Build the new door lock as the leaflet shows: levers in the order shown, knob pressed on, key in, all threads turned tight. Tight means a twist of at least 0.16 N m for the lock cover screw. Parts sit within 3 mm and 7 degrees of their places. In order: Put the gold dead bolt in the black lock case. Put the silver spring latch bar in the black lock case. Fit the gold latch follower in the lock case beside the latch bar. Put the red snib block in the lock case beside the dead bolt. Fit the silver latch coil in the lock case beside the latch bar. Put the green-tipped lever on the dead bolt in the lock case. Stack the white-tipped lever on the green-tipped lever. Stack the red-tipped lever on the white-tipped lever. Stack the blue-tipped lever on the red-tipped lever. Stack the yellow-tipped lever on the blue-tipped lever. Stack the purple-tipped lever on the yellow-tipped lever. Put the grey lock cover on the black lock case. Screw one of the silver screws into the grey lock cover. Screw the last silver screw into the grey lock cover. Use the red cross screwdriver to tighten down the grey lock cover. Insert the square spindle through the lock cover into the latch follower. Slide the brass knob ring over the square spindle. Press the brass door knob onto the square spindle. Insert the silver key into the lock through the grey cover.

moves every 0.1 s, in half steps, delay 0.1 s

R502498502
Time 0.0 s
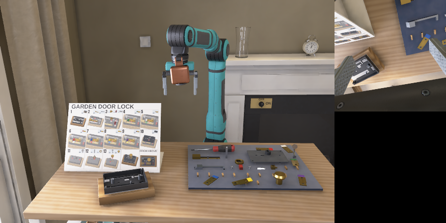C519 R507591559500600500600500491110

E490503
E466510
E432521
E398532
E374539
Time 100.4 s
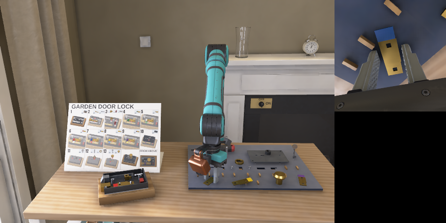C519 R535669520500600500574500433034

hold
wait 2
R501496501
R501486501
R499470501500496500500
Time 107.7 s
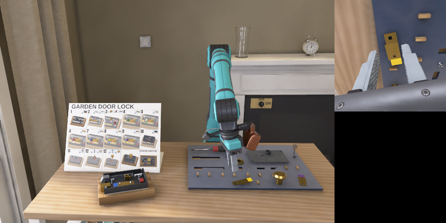C519 R557653513514599499488503599034

R520540502
R504522500
hold
hold
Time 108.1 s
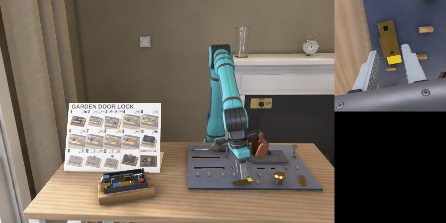C519 R563661513516599499488503599034

R500498502
hold
hold
hold
R498498502
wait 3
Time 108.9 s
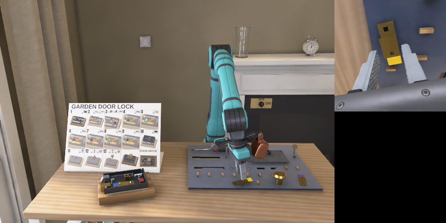C519 R563662513516599499488503599034

R502514502
R502528500
R504534500
R504528500
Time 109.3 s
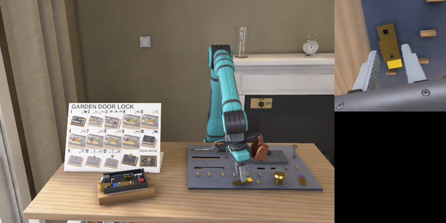C519 R563664513516599499488503599034

hold
hold
R500500502
R500498502498500500466
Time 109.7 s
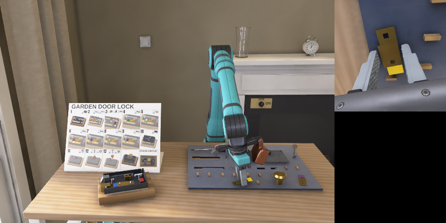C519 R564668513516599499488503599034

hold
hold
hold
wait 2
R500486502500502500500
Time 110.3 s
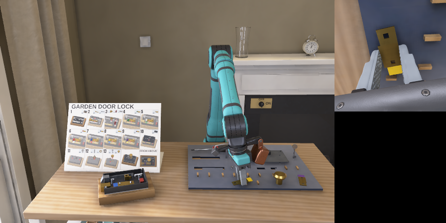C519 R564668513516599498488504599027

R498470502500504500500
R492440501500516500500
R478414498502530502500
R444406493502556502500
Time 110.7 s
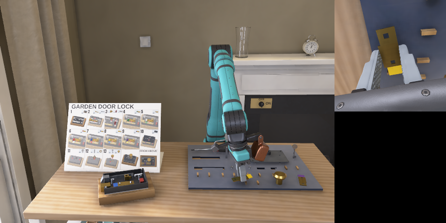C519 R563662513516599498493503600027

R410418491502578504500
R383448489502594504500
R374472489501600506500
R370490490504602505500
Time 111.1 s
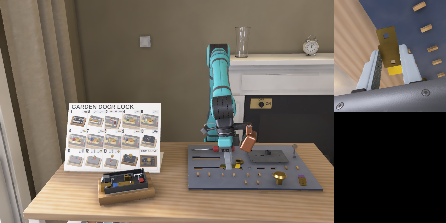C519 R548649511512599493538502592027

R372496491503602505500
R371498492505602504500
R373500493504602504500
R373500493506602505500
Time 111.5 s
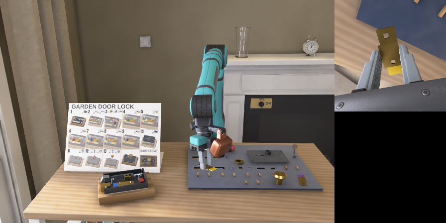C519 R526649509505599490584501554027

R373498492505602503500
R374498492506604502500
R373500493506604501500
R376500493506604500500
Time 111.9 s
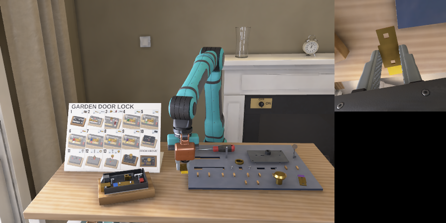C519 R504649508499600493600500495027

R376500493506602499500
R377498493504602499500
R375500493504602498500
R369504492502602496500
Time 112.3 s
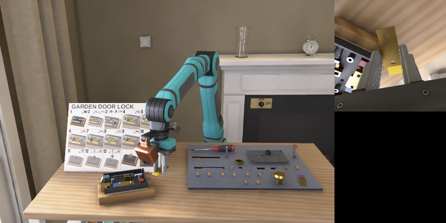C519 R482649506498600497578500438027

R365508490503598494500
R368516490502582497500
R380524492501562498500
R417530496500538500500
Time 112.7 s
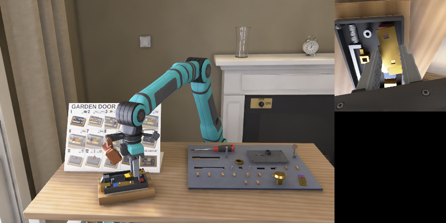C519 R462650505500600500538500407027

R453532498
R485524501
R498512500
hold
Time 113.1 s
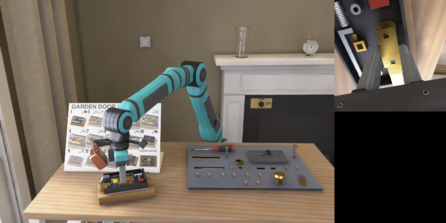C519 R451656504500600500522500402027

hold
hold
hold
R504496501500502500500
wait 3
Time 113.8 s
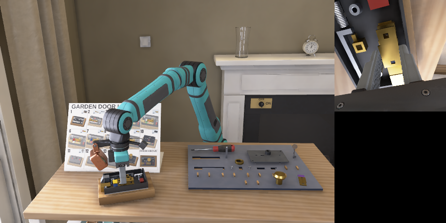C519 R451657504500600500521500402027

hold
R502498502
R502500502502500500500
R502504502
R502506500
R502506500
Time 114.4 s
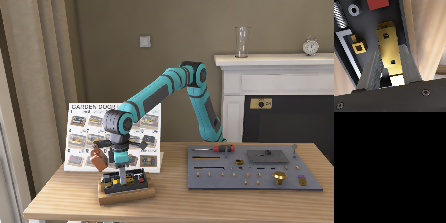C519 R451657504500600501521501402027

R502506500
R503506503
R503506503
R502504502
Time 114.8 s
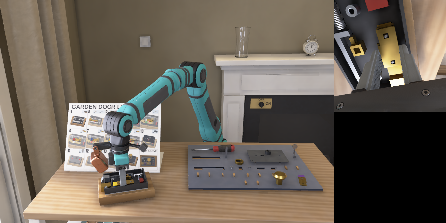C519 R451659503500600501521501402027

R502502502
hold
hold
R502496502
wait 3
